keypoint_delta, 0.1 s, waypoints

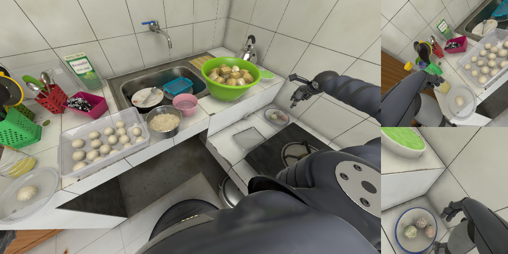R 570 471 542, 2 100 1, 54 -2 84, 49, tips 15 15 124, 24 79 126, 6 79 125, -9 40 66, -21 39 60. L -431 213 30, 0 100 0, 41 0 -91, 96, tips 15 12 123, 21 -106 124, 4 -106 125, -13 -107 122, -28 -104 102. Head -24 52. Camera 636, 0 79 62, 100 0 0

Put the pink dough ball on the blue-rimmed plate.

R497491499496499495500501503t500500500i500500499m500500500r500499499l500499499 L500500500500500501499500501 E501500
